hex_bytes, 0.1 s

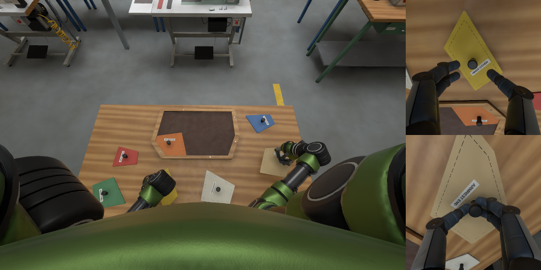R 418 846 240, 3 100 -4, 62 -5 -78, 8, tips 0 -13 145, 12 12 146, -12 13 146. L -205 847 95, 5 100 -1, -98 5 20, 48, tips 0 33 145, 12 -32 147, -12 -32 147. Base. Head 0 66. Camera 1781, 0 91 41, 100 0 0

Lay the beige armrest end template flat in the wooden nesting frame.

8067FE803800800800FFF8008008008008008008008008008008008008008008009D8800800800800800800800800800800800800800800
